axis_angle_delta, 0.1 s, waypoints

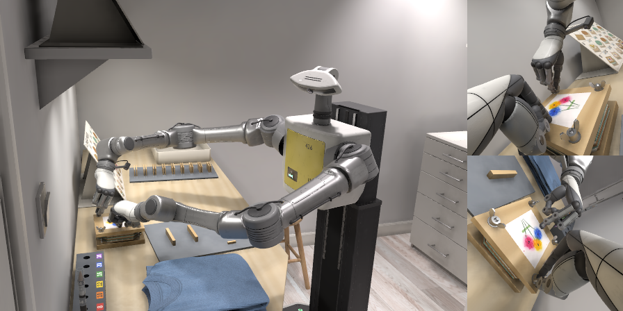R 777 -311 80, 39 -5 -92, 8 100 -2, 0, tips 17 39 134, 18 59 135, 7 48 68, -11 45 61. L 732 -189 68, 13 -49 -86, -57 67 -47, 0, tips 22 -47 87, 18 -55 135, 7 -47 81, -11 -44 71. Base. Camera 1098 1233 772, -47 -83 -30, -88 48 2

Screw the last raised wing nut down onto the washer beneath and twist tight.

right position: -0.1 -0.1 -0.4; rotation: -0.35 0.19 0.92 5.4; gripper: 0.1; thumb: 0.0 -0.1 0.0; index: 0.1 0.0 0.0; middle: 0.0 0.0 0.1; ring: 0.0 0.0 0.0
left position: 0.1 0.2 -1.9; rotation: 0.75 0.56 0.34 2.1; thumb: 0.0 0.0 0.0; index: 0.1 0.6 -0.3; middle: 0.0 0.0 0.0; ring: 0.0 0.1 0.1
base: 0.0 0.0 0.0
